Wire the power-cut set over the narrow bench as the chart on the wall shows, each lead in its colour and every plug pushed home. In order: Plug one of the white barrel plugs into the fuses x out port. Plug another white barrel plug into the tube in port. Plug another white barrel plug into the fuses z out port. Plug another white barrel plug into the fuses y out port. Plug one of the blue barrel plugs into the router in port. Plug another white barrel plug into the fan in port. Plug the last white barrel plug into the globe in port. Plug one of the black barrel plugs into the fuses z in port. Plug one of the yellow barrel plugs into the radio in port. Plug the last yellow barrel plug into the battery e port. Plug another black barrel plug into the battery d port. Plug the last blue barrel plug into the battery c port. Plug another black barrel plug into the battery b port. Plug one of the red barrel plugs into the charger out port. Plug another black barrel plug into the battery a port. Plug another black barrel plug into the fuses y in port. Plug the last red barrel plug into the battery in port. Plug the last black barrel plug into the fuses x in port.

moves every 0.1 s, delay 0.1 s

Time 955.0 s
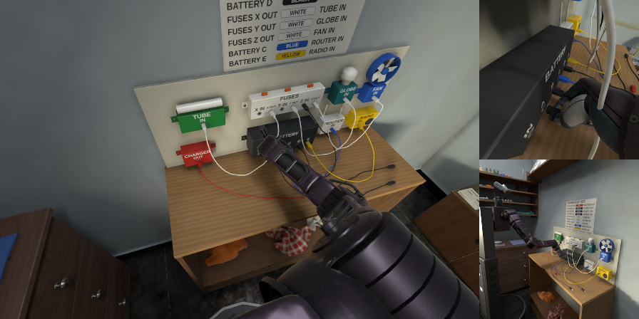C551 R531660387468584543594520529000t512530604i513548606m506537554r491535548l482534544e557609303 E463550

R495499503499506500500i507467479
R494499505499508500500r500501499
R494499506499507499500m500500499
R494499506
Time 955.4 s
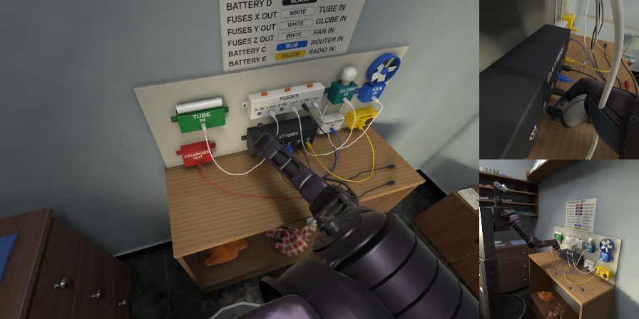C550 R530659389473586544596520519000t511531604i513548606m506537553r491536547l481535543e552609306 E463550

R494499507500502500500
R493499508
R493499507t508531483
hold
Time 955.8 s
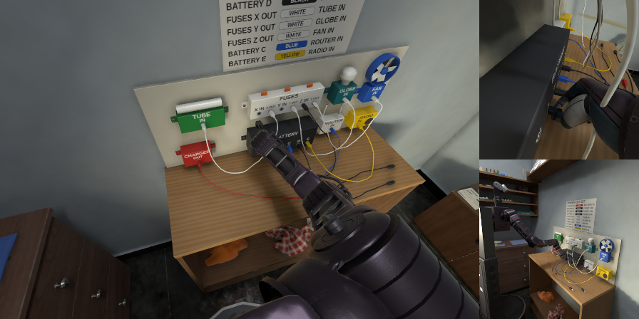C550 R529659390474586544596520517000t510532603i513549606m506537553r491536547l481535543e549609307 E463550

R493499505
hold
R494499505t510529484
hold
R496499503501497501500t510524488i507469483r500500499
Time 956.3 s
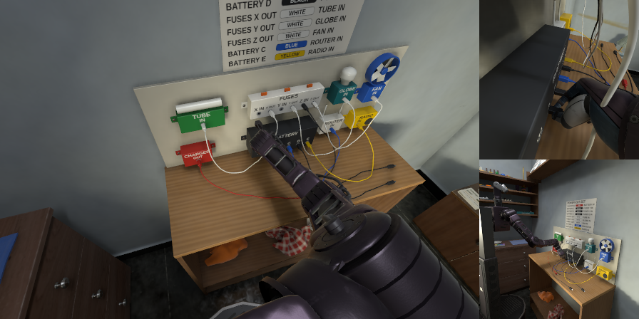C550 R529659390474586544596520517000t510532603i513550606m506537553r491536547l481535543e549609308 E463550

R498500500502493501500t510521490i506472485
R501500498503491501500t509519492i505474488
R502500497503491501500t508518493i505475489
R502500497502493501500t506518493i504477490
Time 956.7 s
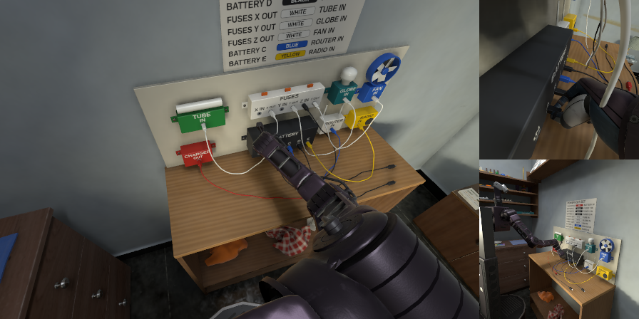C551 R530660389469584544594520527000t513530604i513549606m506537553r491536547l481535543e555609304 E463550

Rt505518493i504478490
R499499499500499500500t503513496i502485494
R499499499t502508498i501490497
hold
